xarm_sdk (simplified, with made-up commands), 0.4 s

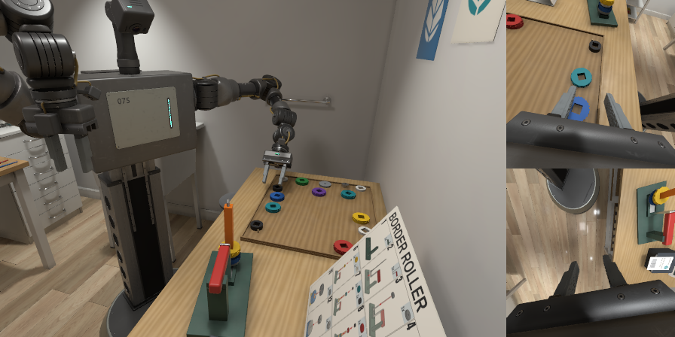R 360 -260 1153, 0 0 -100, 74 67 0, 45. L 342 365 906, 34 -65 -68, -89 -46 0, 52. Camera 992 -359 1377, -66 63 -40, 69 73 1
right.set_servo_cartesian([359.8, -260.2, 1153.0, -180.0, -0.2, 132.4])
right.set_gripper_position(345)
left.set_servo_cartesian([342.0, 365.1, 905.8, -179.7, -47.1, -63.0])
left.set_gripper_position(405)

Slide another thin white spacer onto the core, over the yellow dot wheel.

right.set_servo_cartesian([359.9, -260.2, 1153.1, -180.0, -0.1, 132.4])
left.set_servo_cartesian([294.3, 460.6, 902.8, -180.2, -46.9, -62.5])
left.set_gripper_position(382)
